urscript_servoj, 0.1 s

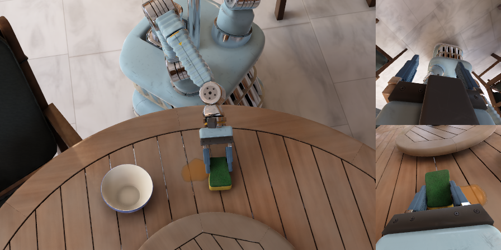R joints 44 -14 17 112 -78 27 -106, 442 -565 31, 57 -68 -46, -77 -64 0, 55. L joints -34 13 -13 58 -17 115 15, 425 202 129, 0 0 -100, 0 -100 0, 94. Torso joints 170. Camera 844 -1316 1686, -29 43 -86, 82 57 0
servoj([0.7622, -0.2511, 0.2988, 1.9619, -1.3567, 0.4642, -1.8509]) # right
rq_move(106) # right
servoj([-0.5920, 0.2295, -0.2198, 1.0168, -0.3051, 2.0136, 0.2584]) # left
rq_move(0) # left
set_torso([0.170])

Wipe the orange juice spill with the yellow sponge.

servoj([0.7742, -0.2467, 0.2988, 1.9795, -1.4000, 0.4493, -1.8059]) # right
rq_move(112) # right
